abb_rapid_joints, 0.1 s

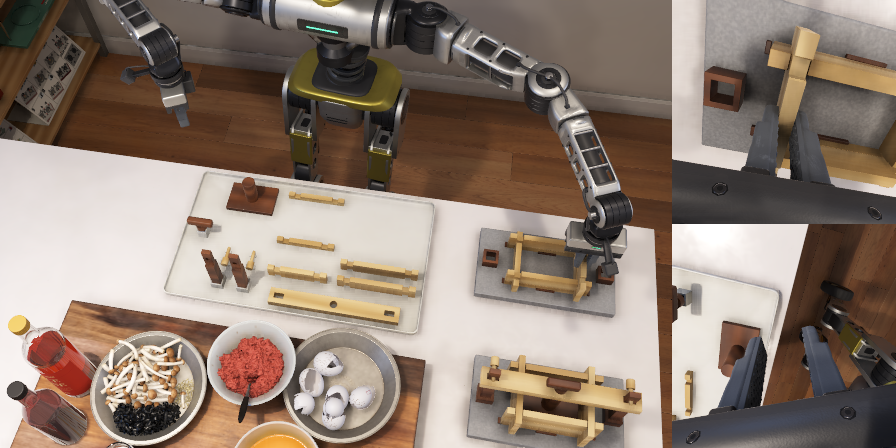R joints 139 62 -124 121 -67 88 -70, 350 -260 223, 0 0 -100, -84 -54 0, 32. L joints 95 72 -108 42 -80 82 -25, 396 663 82, 0 1 -100, 11 -99 -1, 11. Torso joints 483. Base. Camera 1197 418 1432, -48 -19 -86, -30 95 -4
T_ROB_R: MoveAbsJ [139.0,62.0,-123.9,121.5,-66.6,88.5,-70.1], vmax, fine, tool0;
T_ROB_R: g_MoveTo 31.8;
T_ROB_L: MoveAbsJ [94.7,71.9,-107.6,42.0,-79.7,82.4,-24.6], vmax, fine, tool0;
T_ROB_L: g_MoveTo 11.2;
Set_torso [483.1];
Set_base [0.0,0.0,0.0];

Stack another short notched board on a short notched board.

T_ROB_L: MoveAbsJ [94.7,71.9,-107.6,42.2,-79.7,82.2,-24.5], vmax, fine, tool0;
T_ROB_L: g_MoveTo 28.2;
Set_base [-0.2,0.0,0.0];
